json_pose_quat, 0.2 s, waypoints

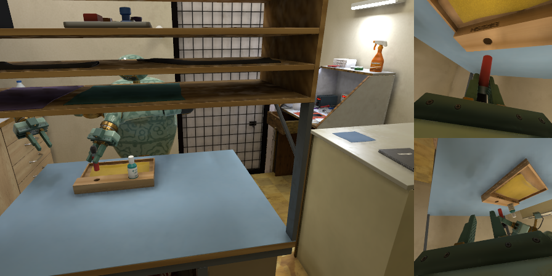R 472 -359 160, 52 55 -65, -72 69 0, 31. L 585 -152 133, 66 -39 -64, 51 86 0, 19. Base. Camera 1537 116 544, -92 16 -35, 18 98 -1
{"right": {"position": [0.472, -0.359, 0.160], "rotation": [0.382, -0.358, 0.836, 0.165], "gripper": 0.031}, "left": {"position": [0.585, -0.152, 0.133], "rotation": [0.406, 0.238, 0.875, -0.113], "gripper": 0.019}, "base": [0.000, 0.000, 0.000]}

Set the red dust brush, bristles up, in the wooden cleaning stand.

{"right": {"position": [0.472, -0.358, 0.160]}, "left": {"position": [0.581, -0.158, 0.121], "rotation": [0.405, 0.241, 0.875, -0.114], "gripper": 0.000}}
